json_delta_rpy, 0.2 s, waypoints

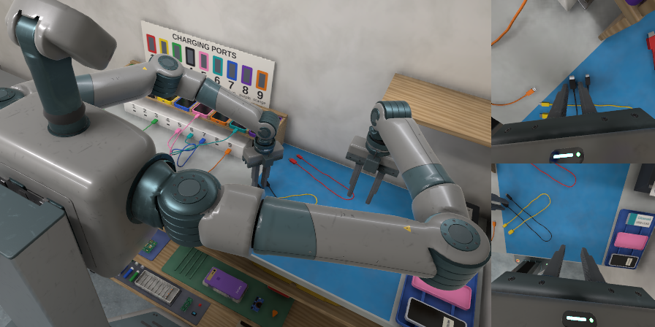R 499 -490 1097, 0 0 -100, -1 -100 0, 40. L 591 -160 875, -1 0 -100, 80 -59 -1, 25. Base. Camera -280 -501 1839, 66 31 -68, 47 -88 6

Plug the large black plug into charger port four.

{"right": {"position": {"x": 0.0, "y": 0.1, "z": 0.1}, "rotation": {"roll": 0.0, "pitch": -0.1, "yaw": -0.1}}, "left": {"position": {"x": -0.4, "y": -0.1, "z": -9.0}, "rotation": {"roll": 0.0, "pitch": -0.1, "yaw": -0.3}}}
